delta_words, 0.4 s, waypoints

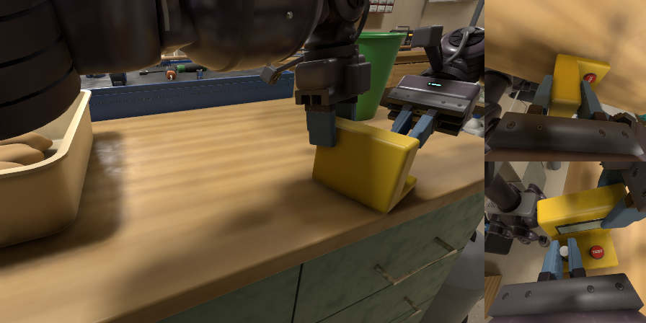R 230 148 326, -62 58 -52, -64 0 77, 12. L 134 143 346, 14 98 -16, 76 0 64, 40. Camera 222, 0 48 87, 100 0 0

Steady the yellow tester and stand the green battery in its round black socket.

R down 18 cw 1 close 12 L down 1 cw 1 close 10
